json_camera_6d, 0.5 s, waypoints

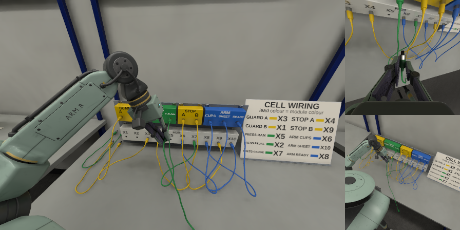R -31 76 405, 39 76 52, 92 -28 -27, 14. Base. Camera 481, 0 -89 -46
{"arm": {"position": [-0.031, 0.076, 0.405], "rotation": [0.062, -0.584, 0.809, 0.921, -0.280, -0.272], "gripper": 0.014}, "base": [0.000, 0.000, 0.000]}

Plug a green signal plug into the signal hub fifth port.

{"arm": {"position": [-0.066, 0.087, 0.520], "rotation": [0.030, -0.587, 0.809, 0.871, -0.383, -0.309], "gripper": 0.000}, "base": [0.000, 0.000, 0.000]}
